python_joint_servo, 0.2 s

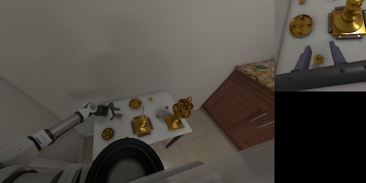R joints -83 92 118 120 54 38 73, 618 24 122, 14 -70 -70, -98 -20 -1, 44. Torso joints 679. Base. Head -14 48. Camera 246 -19 749, 65 -16 -74, -25 -97 0
arm.servo_j([-1.457, 1.611, 2.052, 2.091, 0.939, 0.656, 1.269])
arm.gripper.move(0.044)
torso.move(0.679)
base.move(0.000, 0.000, 0.000)
head.move(-0.249, 0.838)

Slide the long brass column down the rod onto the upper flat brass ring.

arm.servo_j([-1.478, 1.586, 2.078, 2.041, 0.947, 0.619, 1.260])
